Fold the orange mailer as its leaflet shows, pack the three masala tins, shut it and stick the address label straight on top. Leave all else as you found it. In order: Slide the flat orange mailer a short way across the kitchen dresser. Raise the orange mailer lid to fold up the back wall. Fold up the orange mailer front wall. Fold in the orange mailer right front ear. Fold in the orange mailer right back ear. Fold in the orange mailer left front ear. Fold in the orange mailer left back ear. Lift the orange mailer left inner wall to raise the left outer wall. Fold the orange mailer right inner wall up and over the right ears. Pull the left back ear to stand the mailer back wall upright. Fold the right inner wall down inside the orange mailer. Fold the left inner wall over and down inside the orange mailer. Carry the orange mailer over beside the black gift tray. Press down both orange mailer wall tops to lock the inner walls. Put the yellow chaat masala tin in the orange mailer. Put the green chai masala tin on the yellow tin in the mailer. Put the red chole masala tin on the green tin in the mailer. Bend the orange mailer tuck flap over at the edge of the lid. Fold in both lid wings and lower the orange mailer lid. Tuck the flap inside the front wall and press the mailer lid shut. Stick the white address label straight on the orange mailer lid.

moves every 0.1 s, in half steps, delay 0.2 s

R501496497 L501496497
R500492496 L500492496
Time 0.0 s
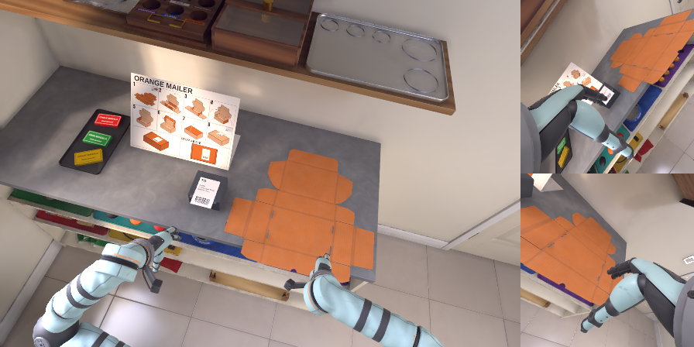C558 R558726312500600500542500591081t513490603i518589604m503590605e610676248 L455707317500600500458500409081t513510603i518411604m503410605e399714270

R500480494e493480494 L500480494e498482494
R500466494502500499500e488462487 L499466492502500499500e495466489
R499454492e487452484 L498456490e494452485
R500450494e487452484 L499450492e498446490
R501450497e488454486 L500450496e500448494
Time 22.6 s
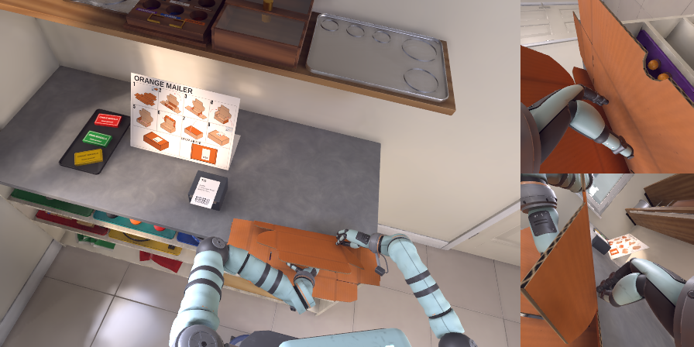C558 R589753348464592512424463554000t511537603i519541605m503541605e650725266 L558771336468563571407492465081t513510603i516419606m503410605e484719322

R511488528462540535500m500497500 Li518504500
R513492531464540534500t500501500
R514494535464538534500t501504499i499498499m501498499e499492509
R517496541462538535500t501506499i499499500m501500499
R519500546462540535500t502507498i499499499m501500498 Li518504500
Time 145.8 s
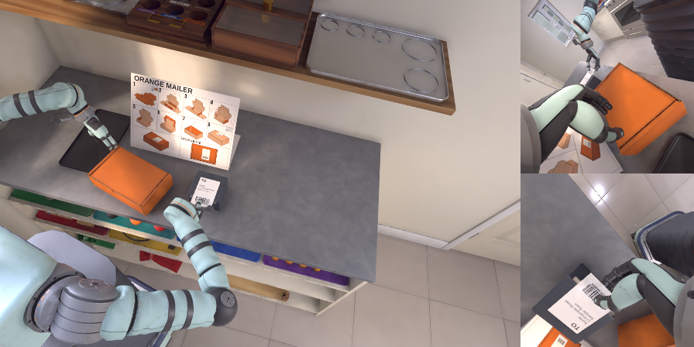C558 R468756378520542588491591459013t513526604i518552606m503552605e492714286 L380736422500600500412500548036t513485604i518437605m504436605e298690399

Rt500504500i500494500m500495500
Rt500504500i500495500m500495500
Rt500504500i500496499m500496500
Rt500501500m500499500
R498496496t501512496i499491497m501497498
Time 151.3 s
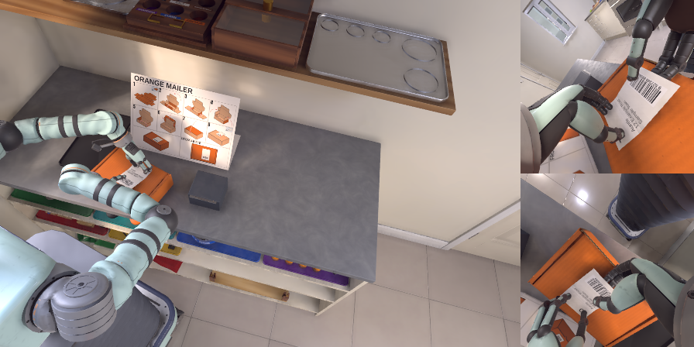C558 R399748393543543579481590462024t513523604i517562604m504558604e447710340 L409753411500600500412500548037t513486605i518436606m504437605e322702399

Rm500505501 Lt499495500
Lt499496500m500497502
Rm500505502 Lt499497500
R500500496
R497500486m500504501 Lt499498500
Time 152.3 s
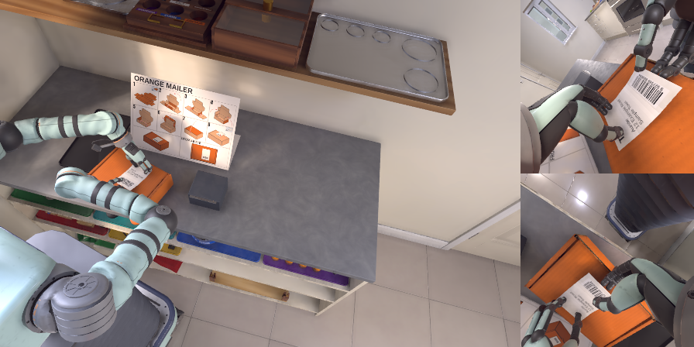C558 R396748388543543579481590462023t513522604i517557605m504559605e447711339 L409753411500600500412500548034t513483605i517436605m503437605e322703399

R550468438498504501500t499491500i500509500m501506499 Lt499500500i500501500m500495501
R569466448495508504500m501505499 L499508498
R580462463489518511500 L498496496i501501500
R584458479483528516500m500501500 L495484489t499501500
R585454485481532516500 L484482466t500501500
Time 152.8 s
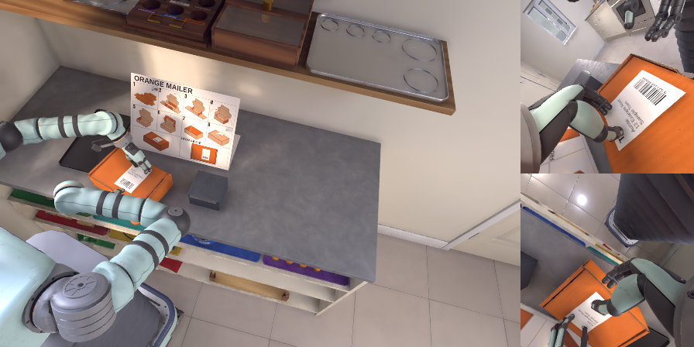C558 R405742373544544578479590461036t512515604i517564605m504565605e459707337 L409753411500600500412500548035t513483604i517436606m503437605e322702399

R585454485482534518500 L469488446m500502500
R584454483482534518500e570460454 L473500455t501501500m500503499
R584454483480534519500e564464450 L488512477m500503499
R587454486480534519500e558462446 L496516491
R582458488481530516500 L501514497m500501500
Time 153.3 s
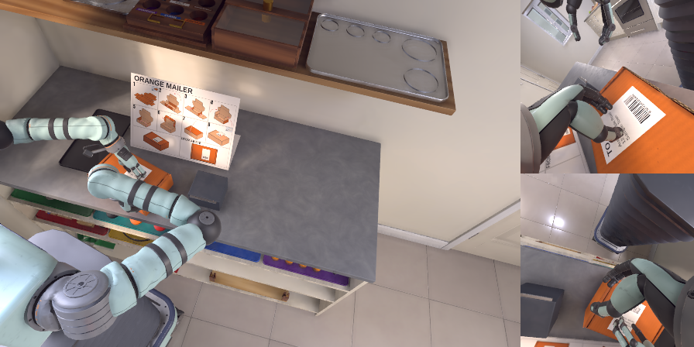C558 R429731368554564554452576457040t512513604i517566605m504566605e480694328 L404752402500600501412500548036t512484604i518436606m503434606e315702399

R549474493489518511500
R516492498 L497506499
L495494498t499499500
L493480492i499499500
L483478468
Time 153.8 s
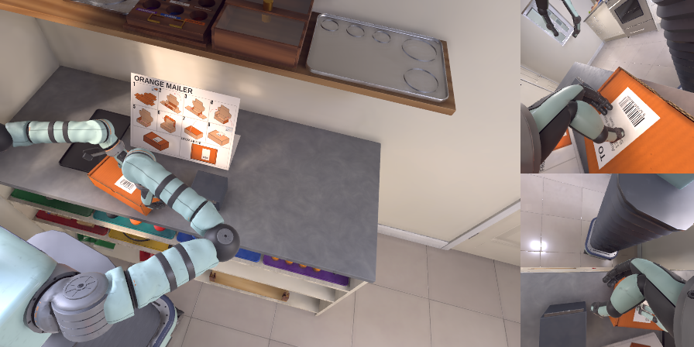C558 R445724365554577534434564460040t512513604i517566605m504566605e490686317 L404754401500600500412500548036t513486604i518437605m503437605e315703398

L472490447
R498496494 L476504456
L486512477i501500500
L496514491
L501514497
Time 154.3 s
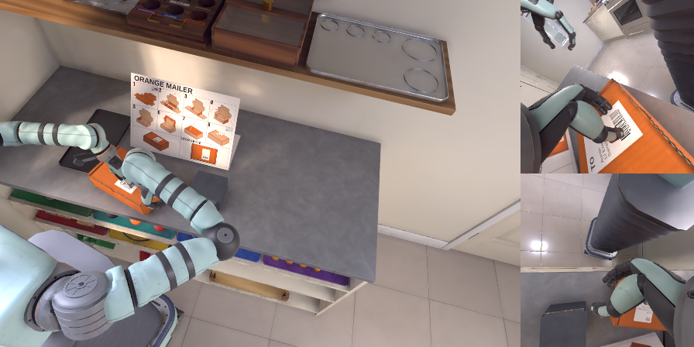C558 R445724365554577534435564460040t512513604i517566605m504566605e491686318 L400752393500600501412500548036t513485604i517436605m503436605e308702398

L502508499
hold
hold
Lt500499500
hold
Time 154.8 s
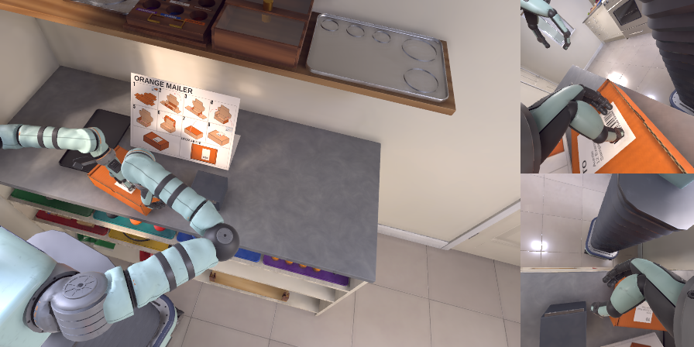C558 R445724365554577534435564460040t512513604i517566605m504566605e490686318 L399754392500600500412500548036t513486604i518437605m503437605e308704397

Li499499500
Lm500498501
hold
R500500500
Lt500498500
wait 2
L493464503500498500500t500505500i501493500m500491501
L484426509500496500500t500507500i501491500m500488501
L461426520498490501500i500494500m500494500
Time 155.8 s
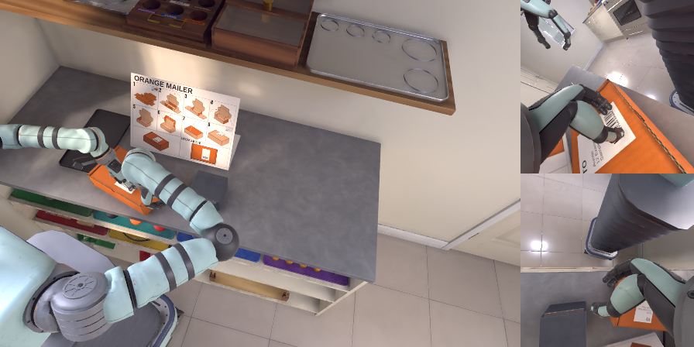C558 R445724365554577534435564460040t512513604i517566605m504566605e490687318 L399754392500600500412500548036t513486604i517436605m504437605e308704397

L433444532496482502500i500499500m500499499
L419458540496478502500t500501500m500502499
L416468543496478502500
L417470545496478502500
L419472544496478502500
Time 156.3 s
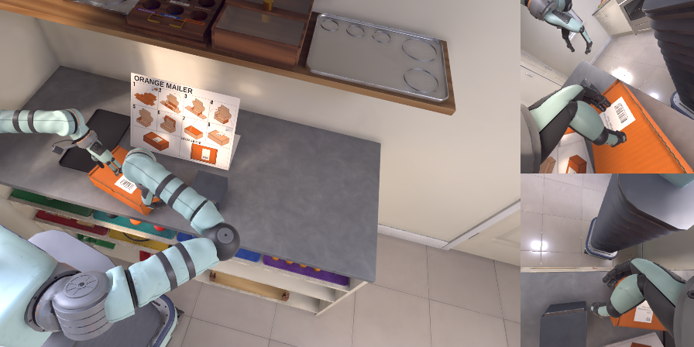C558 R445724365554577534435564460040t512513604i517566605m504566605e490686318 L386738399500600498407500536051t513492604i518429605m504429605e294692397

L419472544496478502500
L419470544496478502500
L419470544496478502500
L419470544496478502500
L419470544496478502500
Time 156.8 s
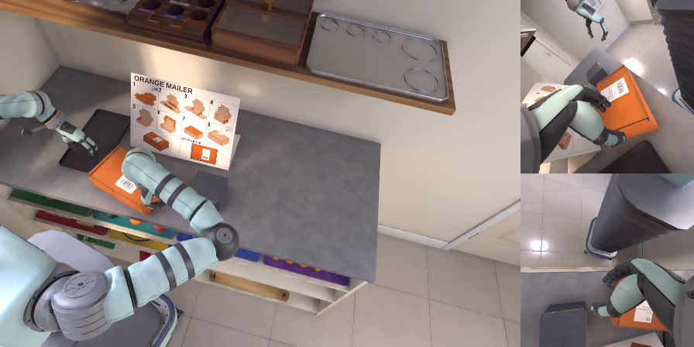C558 R445724365554577534435564460040t512513604i517566605m504566605e490687318 L363731412500600495401501515050t513492604i518429605m504429605e275681389

L425472539496480502500
L455482523496488502500
hold
hold
R503498497
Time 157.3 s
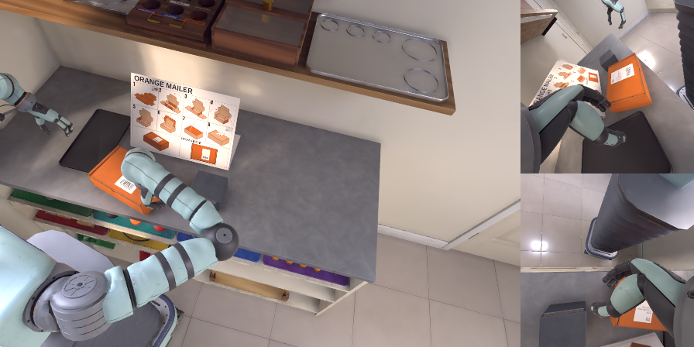C558 R444724365554577534435564460040t512513604i517566605m504566605e490687318 L343724423501600491400501497050t513492604i518429605m504429605e266672381

L500496496
hold
hold
hold
hold
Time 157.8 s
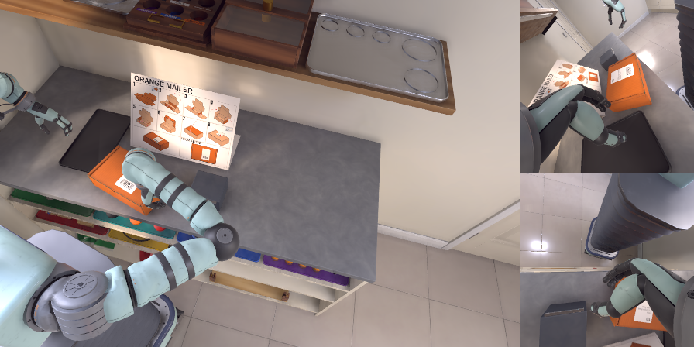C558 R445724365554577534435564460040t512513604i517566605m504566605e490687318 L343724423500600491400500497050t513492604i518429605m504429605e266671381

hold
hold
hold
hold
hold
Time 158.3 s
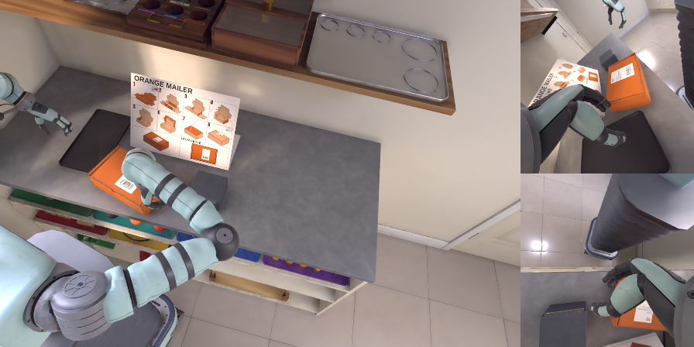C558 R445724365554577534435564460040t512513604i517566605m504566605e490687318 L343724423500600491400500497050t513492604i518429605m504429605e266671381

hold
hold
hold
hold
hold
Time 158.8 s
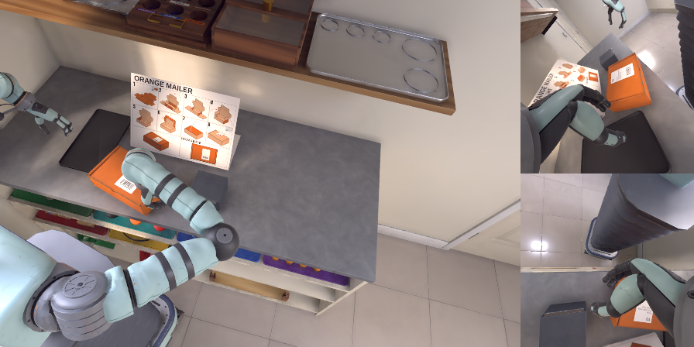C558 R445724365554577534435564460040t512513604i517566605m504566605e490687318 L343724423500600491400500497050t513492604i518429605m504429605e266671381

done
